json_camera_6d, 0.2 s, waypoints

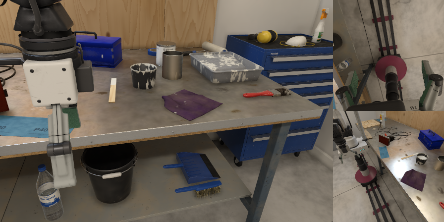R -151 65 375, -3 88 47, 26 46 -85, 126. Base. Camera 1290, 3 -88 -47
{"arm": {"position": [-0.151, 0.065, 0.375], "rotation": [0.964, -0.096, 0.247, 0.263, 0.461, -0.847], "gripper": 0.126}, "base": [0.000, 0.000, 0.000]}

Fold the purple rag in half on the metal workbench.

{"arm": {"position": [-0.151, 0.065, 0.375], "rotation": [0.964, -0.096, 0.247, 0.263, 0.461, -0.847], "gripper": 0.126}, "base": [0.000, 0.000, 0.000]}
